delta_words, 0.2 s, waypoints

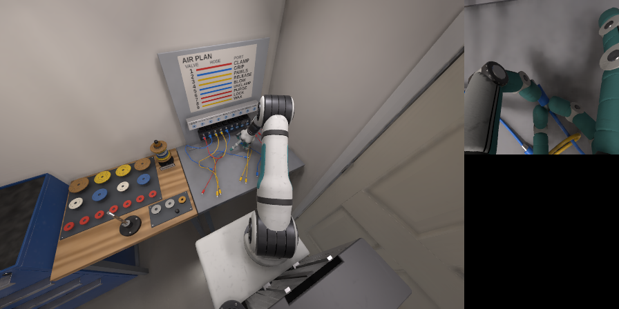R 69 790 763, -34 92 21, 78 40 -47, 15, tips 0 -15 130, 93 -31 143, 10 12 132, -10 12 131, -98 -32 141. Base. Camera 820, 0 77 64, 100 0 0

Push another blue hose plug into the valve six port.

R down 15 near 1 tipaway 0 close 2t500500500i500500500m498500499r502500499l496498497 B500500500
